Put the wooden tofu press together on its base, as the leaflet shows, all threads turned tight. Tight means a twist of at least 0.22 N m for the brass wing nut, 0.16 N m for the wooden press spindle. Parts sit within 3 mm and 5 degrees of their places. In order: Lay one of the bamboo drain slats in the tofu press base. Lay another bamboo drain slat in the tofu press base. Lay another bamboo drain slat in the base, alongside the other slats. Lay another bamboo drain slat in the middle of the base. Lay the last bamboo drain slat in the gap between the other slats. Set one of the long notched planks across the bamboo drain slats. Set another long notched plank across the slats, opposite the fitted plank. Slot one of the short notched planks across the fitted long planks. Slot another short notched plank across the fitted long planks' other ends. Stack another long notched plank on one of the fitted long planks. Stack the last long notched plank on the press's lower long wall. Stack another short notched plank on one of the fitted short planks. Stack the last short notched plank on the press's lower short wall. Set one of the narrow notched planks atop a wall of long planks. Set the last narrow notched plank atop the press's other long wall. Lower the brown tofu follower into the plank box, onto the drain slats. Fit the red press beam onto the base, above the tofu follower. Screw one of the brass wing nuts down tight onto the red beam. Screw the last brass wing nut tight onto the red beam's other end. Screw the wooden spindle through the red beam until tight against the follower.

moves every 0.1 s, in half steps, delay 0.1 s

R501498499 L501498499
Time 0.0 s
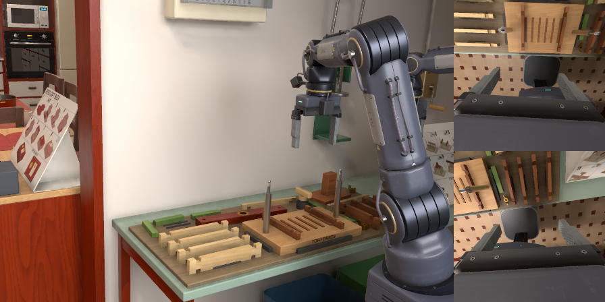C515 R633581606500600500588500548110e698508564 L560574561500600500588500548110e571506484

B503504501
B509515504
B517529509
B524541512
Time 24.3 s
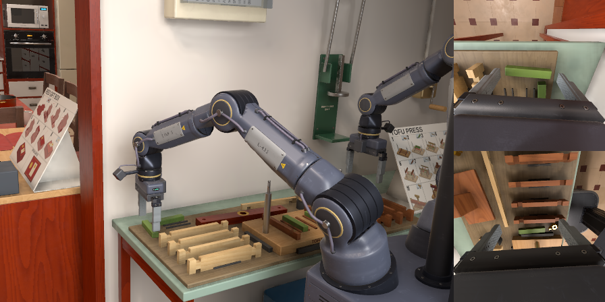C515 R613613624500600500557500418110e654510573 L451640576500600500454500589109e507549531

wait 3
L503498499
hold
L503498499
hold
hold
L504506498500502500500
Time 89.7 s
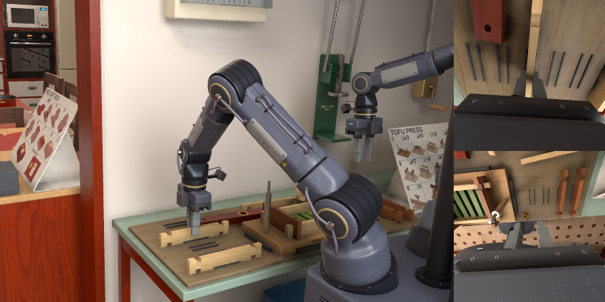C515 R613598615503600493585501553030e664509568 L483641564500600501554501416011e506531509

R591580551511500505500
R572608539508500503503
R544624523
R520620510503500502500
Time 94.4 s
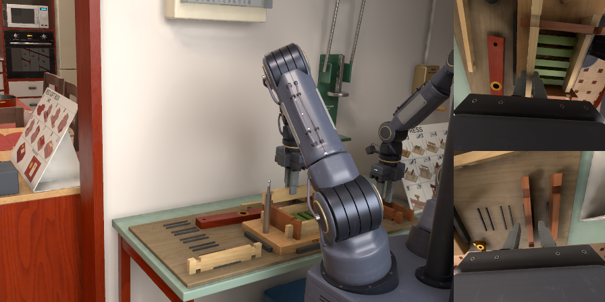C515 R632635626500600500585500553033e662517583 L552620595500600500554500416011e534523529

L499508497
L499510497
L499510497
L499510497
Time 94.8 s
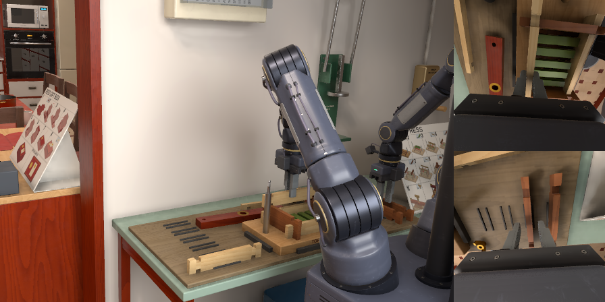C515 R632635626500600500585500553033e662517583 L552622595500600500554500416011e534523530

L499508497
L499508497
L501510498
L501510498
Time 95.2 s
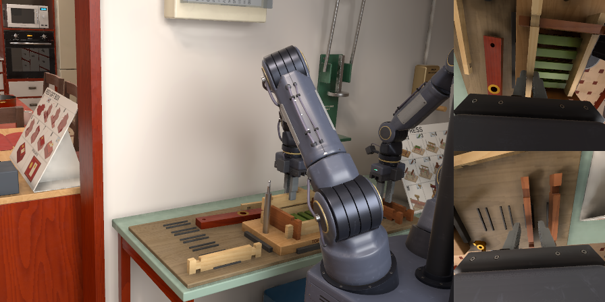C515 R632635626500600500585500553033e662517583 L552624595500600500554500416011e534524531

L499506497500500500511
L499502497
L499502497500500500500
hold
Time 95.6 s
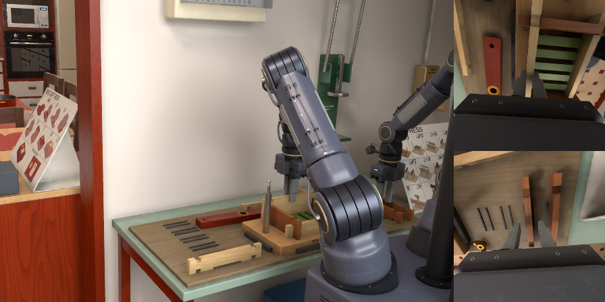C515 R632635626500600500585500553033e662517583 L552625595501600500553499415022e534525531

hold
hold
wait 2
L499478497
L499456497
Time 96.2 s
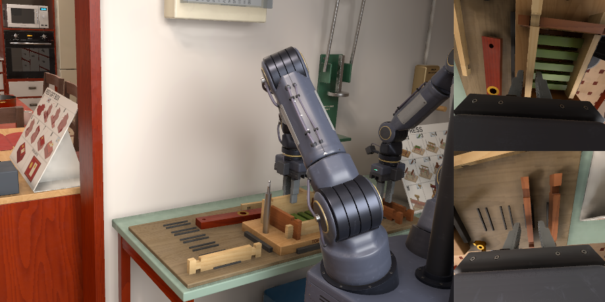C515 R632635626500600500585500553033e662517583 L552623595500600500554499416022e534524531

L497424493
L489402484
L477394466
L463404446500500500503
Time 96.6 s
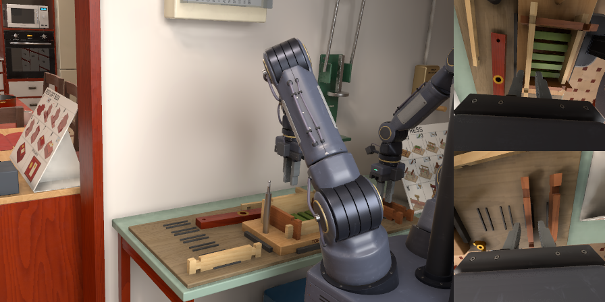C515 R632635626500600500585500553033e662517583 L550606592500600500553500415022e534518521

L446424425
L435452409500500500505
L427476399
L426494396500500500504
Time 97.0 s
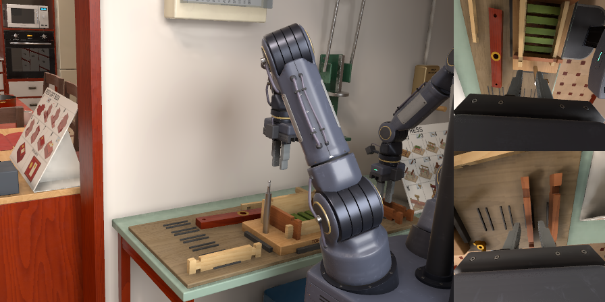C515 R632635626500600500585500553033e662517583 L537595575500600501553500416027e531511500

L423502394
L421506393
L425510395
L426520396
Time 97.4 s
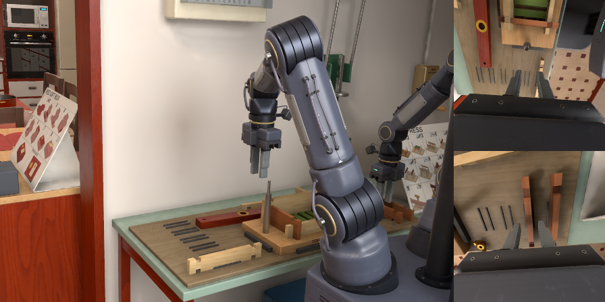C515 R632635626500600500585500553033e662517583 L521596553501600501553500415029e533508481

L429538400
L433562408499500502503
L446588425
L460610444
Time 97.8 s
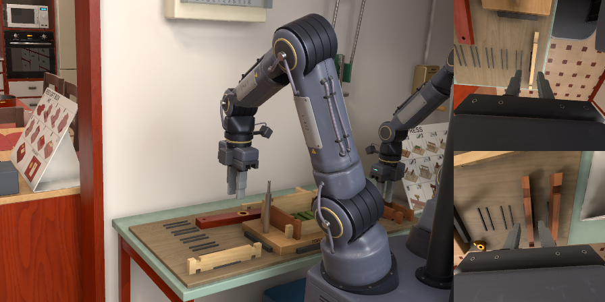C515 R632634626500600500585500553033e662517583 L507608535500600501553500415029e534508474

L478618467
L489614484
L497586493
L500558496
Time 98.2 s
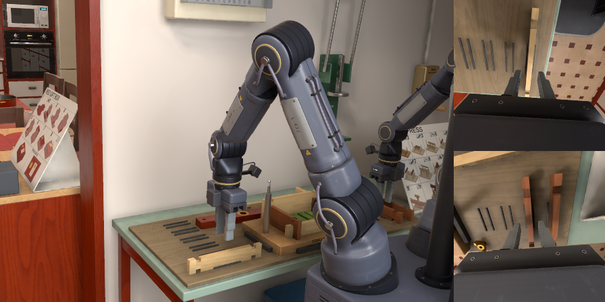C515 R632635626500600500585500553033e662517583 L504632530500600500553500415032e524512484

L501526498
hold
hold
hold
L503510499
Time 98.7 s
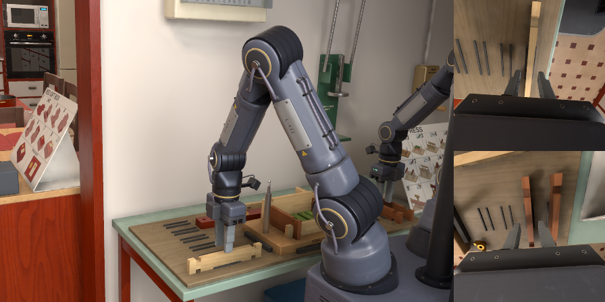C515 R632635626500600500585500553033e662517583 L504635530500600500553500416032e522513487

L503524499
L501530498
L498526499500500500500
L501516498
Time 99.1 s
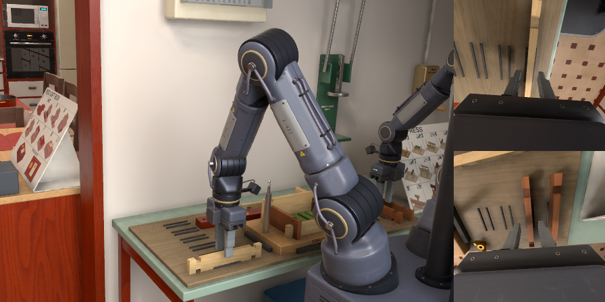C515 R632635626500600500585500553033e662517583 L504639530500600500553500415032e519515490

hold
hold
L501498498500500500468
hold
hold
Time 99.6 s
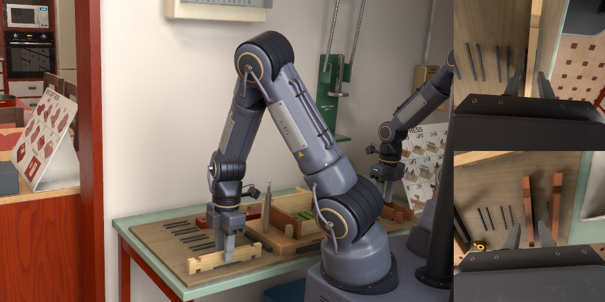C515 R632635626500600500585500553033e662517583 L504641530500600500553500415032e519516491

hold
hold
hold
hold
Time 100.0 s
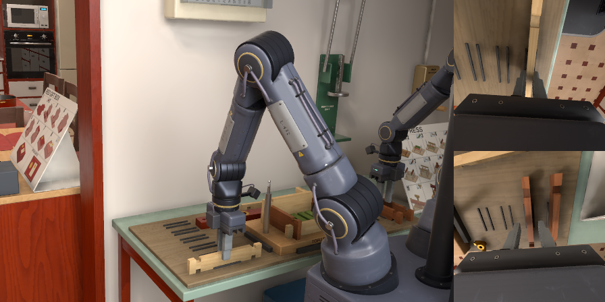C515 R632635626500600500585500553033e662517583 L504641530500600500553500415011e519516491

hold
L500480500
L502458501
L511426505
L523406512
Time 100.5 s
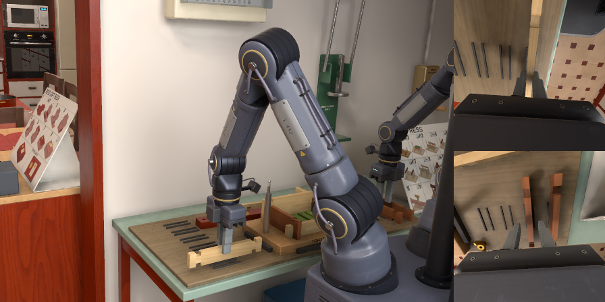C515 R632635626500600500585500553033e662517583 L505633531500600500553500415011e523512486

L545404526
L567418543
L588448556
L600470563
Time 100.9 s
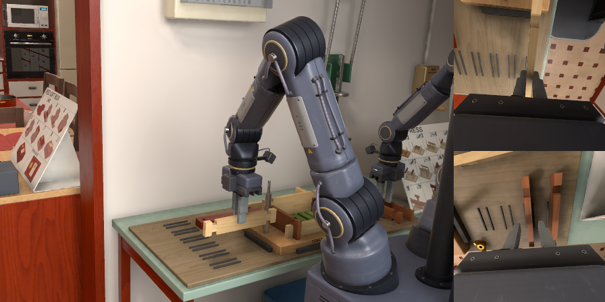C515 R632635626500600500585500553033e662517583 L520616541500600500553500415011e532508480

L605488567
L608494569
L608496569
L606494568
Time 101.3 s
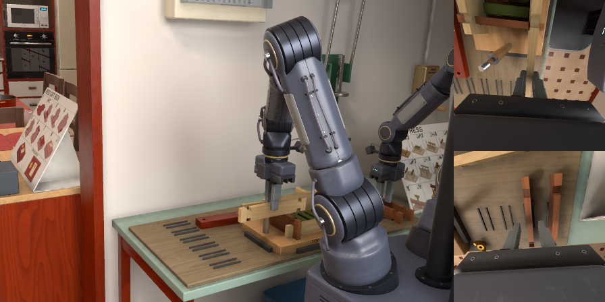C515 R632635626500600500585500553033e662517583 L539614553500600500553500415011e532509491

L608494569
L605496567
L594498560
L577502547
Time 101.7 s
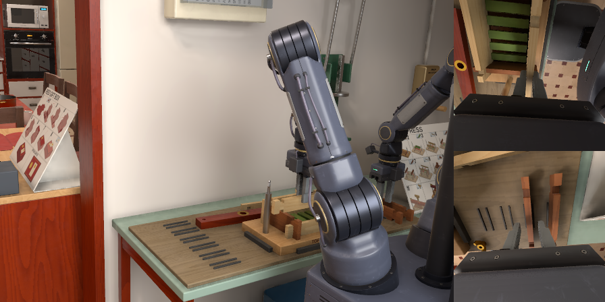C515 R632635626500600500585500553033e662517583 L561614567500600500553500415011e536511508

L547512527
L520520513
L503522502
L501516498
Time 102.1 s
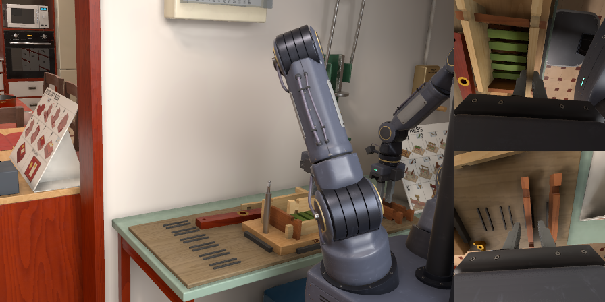C515 R632635626500600500585500553033e662517583 L567617572500600500553500415011e538513515

L499508497
hold
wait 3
L499500497
L499506497
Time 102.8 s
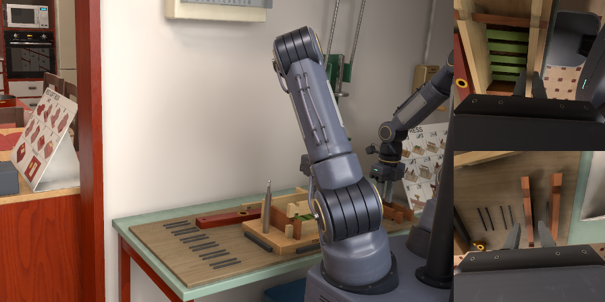C515 R632635626500600500585500553033e662517583 L567618572500600500553500415011e538513515

L499510497
L499510497
L499508497
L499508497
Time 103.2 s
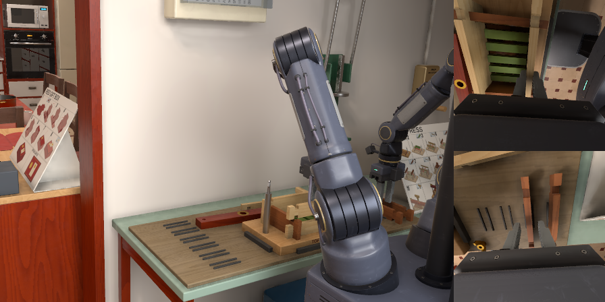C515 R632635626500600500585500553033e662517583 L567621572500600500553500415011e538514517

L501510498
L501510498
L499508497
L499508497
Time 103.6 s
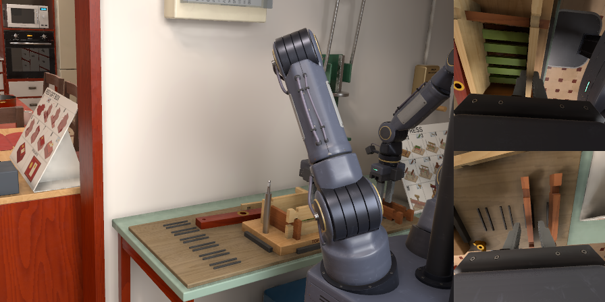C515 R632635626500600500585500553033e662517583 L567623572500600500553500415011e538514518

L499510497
L499510497
L499506497500502500511
hold
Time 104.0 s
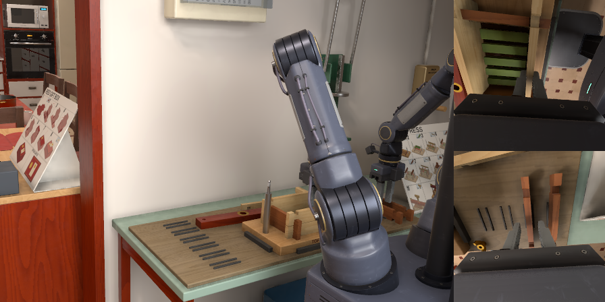C515 R632635626500600500585500553033e662517583 L567625572500600500553500415011e538515519

L498502499500500500500
hold
L499502497
hold
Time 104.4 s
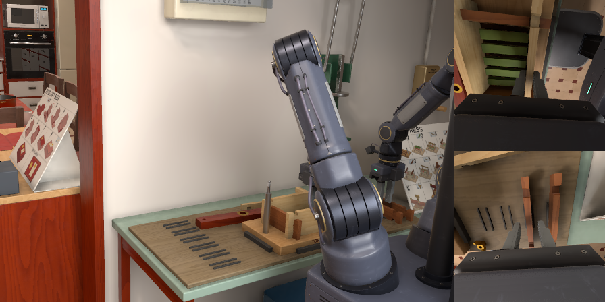C515 R632635626500600500585500553033e662517583 L567625572500600500553500415022e538515520

hold
hold
R499510497 L501480498
R502522497 L499458497
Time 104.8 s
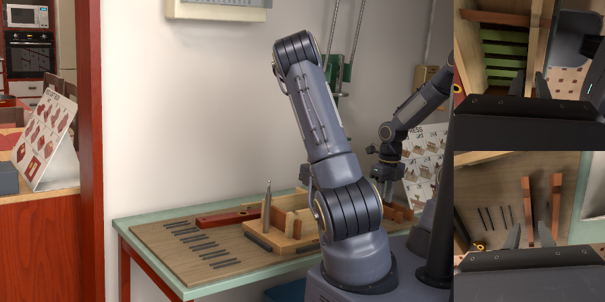C515 R632636626500600500585500553033e661517584 L567623572500600500553500415022e538515519

R502528497 L494426498
R501526498500500500467 L484404499
R499516497 L462396500500502500500
L438402501500502500503
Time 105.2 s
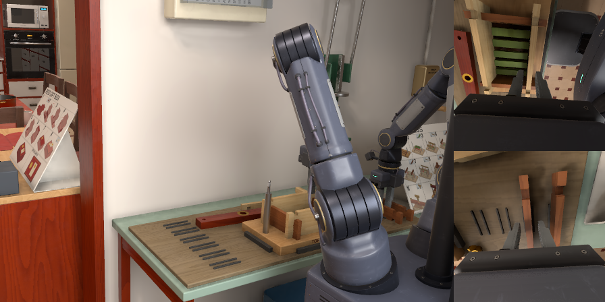C515 R632641626500600500585500553033e660520587 L563606572500600500553500415022e537510508

L413424502500504500500
L396448503500504500505
L379472504499504502500
L374492505499504502500
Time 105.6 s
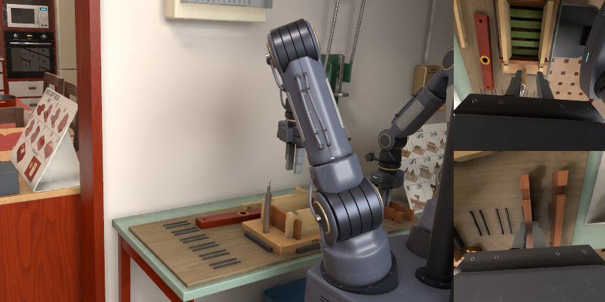C515 R632641626500600500585500553011e660520587 L543594573500600500550500414027e532510499

L372502504500504500500
L372506504500504500503
L375506503502504501500
L375508503501504503500
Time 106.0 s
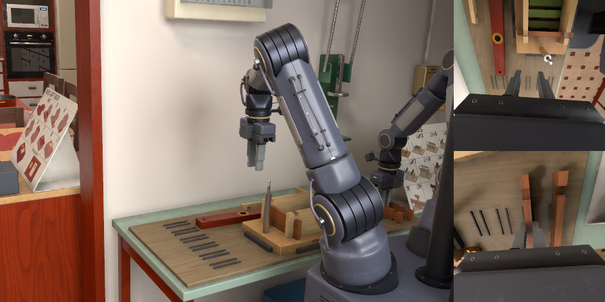C515 R632641626500600500585500553011e660520587 L513596574500600500547500412030e526513500

L379516504
L389530503500504500500
L411556502
L441574500502502501503
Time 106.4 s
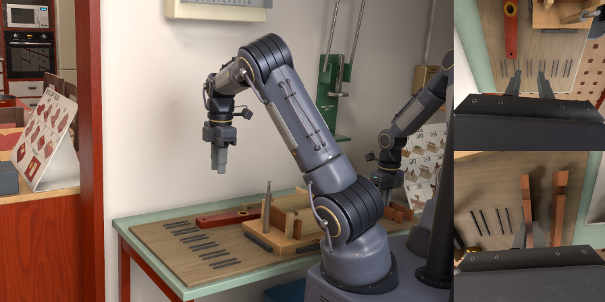C515 R632641626500600500585500553011e660520587 L494602575501600500545499411030e518519504

L471568501
L489548498
L498524499
L501508498
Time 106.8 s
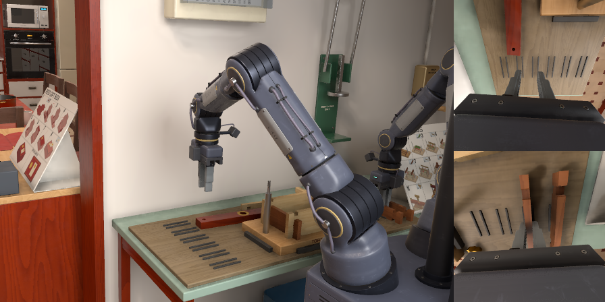C515 R632641626500600500585500553011e660519587 L490613575500600500545500411033e515523507

hold
hold
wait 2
R500480500
R500456500
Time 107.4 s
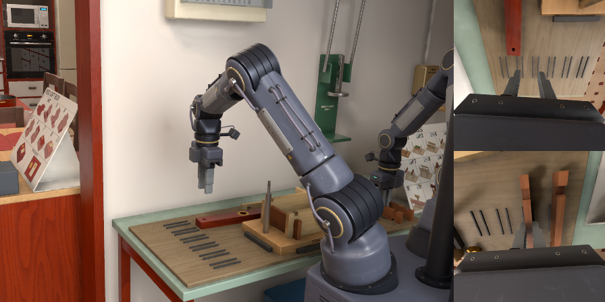C515 R632640626500600500585500553011e660519586 L490613575500600500545500411033e515523507

R498422499
R499400497
R498384496
R494380494
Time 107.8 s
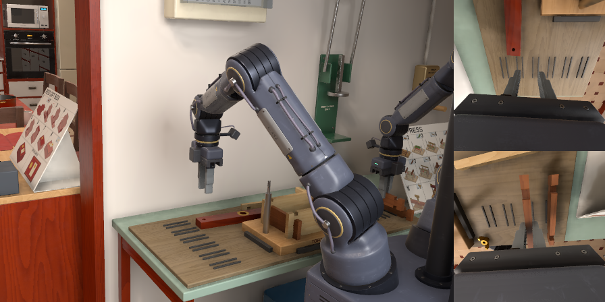C515 R632621626500600500585500553011e665512574 L490613575500600500545500411033e515523507

R480382487
R466388479
R445400467
R429416455
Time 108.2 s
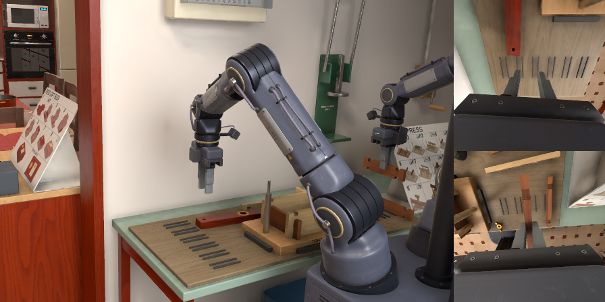C515 R627600623500600500585500553011e668508563 L490613575500600500545500411033e515523507

R413436447
R401454439
R394472435
R394486435500500500500
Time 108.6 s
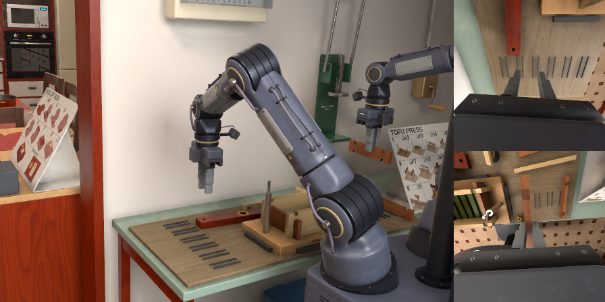C515 R608588612500600500585500553011e665508564 L490613575500600500545500411033e515523507

R398504437
R403522440
R416550449
R430576458
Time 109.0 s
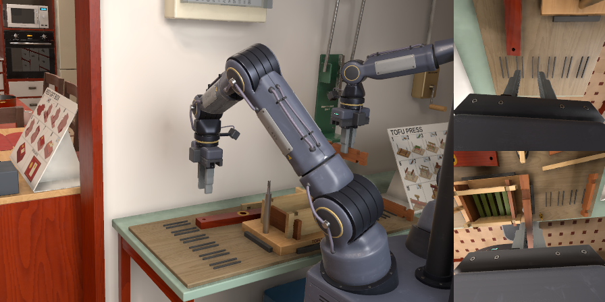C515 R587590599500600500585499553011e654509570 L490613575500600500545500411033e515523507

R456592472
R479590484
R494572494
R499546497
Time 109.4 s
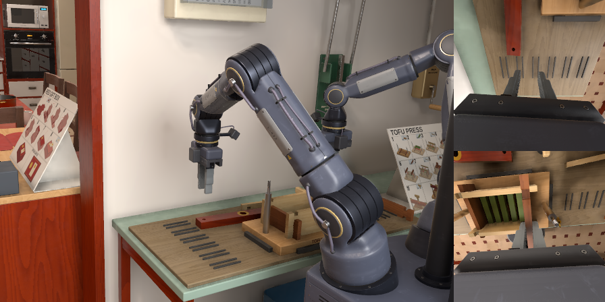C515 R578608594500600500585500553011e644512576 L490613575500600500545500411033e515523507

R503526499
R503516499
R503508499
hold
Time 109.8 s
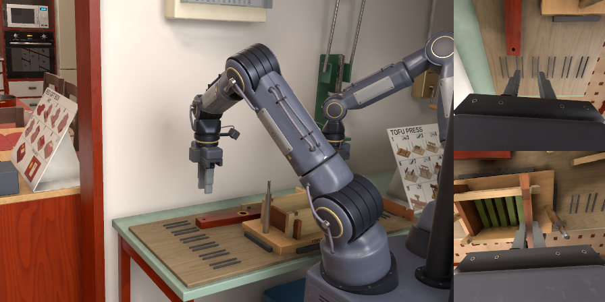C515 R578614594500600500585500553011e642513577 L490613575500600500545500411033e515523507

hold
hold
R501500498
R503506499502500501500
R503510499
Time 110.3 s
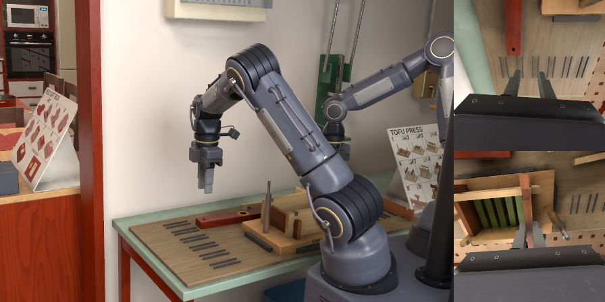C515 R578615594500600501585500553011e642513577 L490613575500600500545500411033e515523507

R503510499
R503510499
R503510499
R501508498
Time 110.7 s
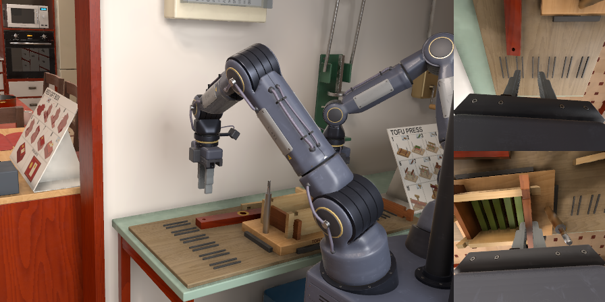C515 R579617594500600501585500553011e641513578 L490613575500600500545500411033e515523507

R501508498
R501510498
R503510499
R503508499
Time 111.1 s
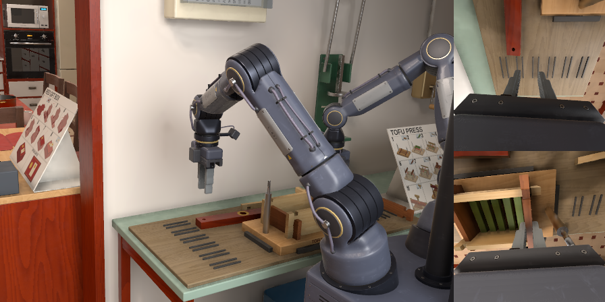C515 R578619594500600501585500553011e640514579 L490613575500600500545500411033e515523507

R501508498
R500508500500500500511
hold
hold
